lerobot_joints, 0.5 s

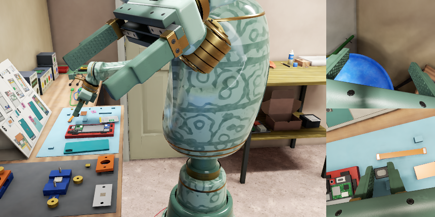R joints 42 41 -53 101 58 -82 -117, 536 -220 49, 50 8 -86, 16 -99 0, 25. L joints 133 11 67 133 66 123 -154, 203 610 451, 70 52 -50, 61 -79 2, 110. Torso joints 390. Base. Camera 113 918 531, 4 -93 -37, -100 -4 1
{"right_j1.pos": 41.8, "right_j2.pos": 40.8, "right_j3.pos": -52.9, "right_j4.pos": 101.0, "right_j5.pos": 57.8, "right_j6.pos": -82.5, "right_j7.pos": -116.7, "right_grip.pos": 22, "left_j1.pos": 132.7, "left_j2.pos": 10.7, "left_j3.pos": 66.7, "left_j4.pos": 132.9, "left_j5.pos": 66.1, "left_j6.pos": 122.6, "left_j7.pos": -153.9, "left_grip.pos": 100, "t1.pos": 389.9, "forward.pos": 0.0, "left.pos": 0.0, "turn_left.pos": 0.0}

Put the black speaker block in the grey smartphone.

{"right_j1.pos": 35.0, "right_j2.pos": 39.7, "right_j3.pos": -57.4, "right_j4.pos": 119.9, "right_j5.pos": 52.8, "right_j6.pos": -97.6, "right_j7.pos": -96.3, "right_grip.pos": 17, "left_j1.pos": 132.7, "left_j2.pos": 10.7, "left_j3.pos": 66.7, "left_j4.pos": 132.9, "left_j5.pos": 66.1, "left_j6.pos": 122.6, "left_j7.pos": -153.9, "left_grip.pos": 100, "t1.pos": 389.9, "forward.pos": 0.0, "left.pos": 0.0, "turn_left.pos": 0.0}
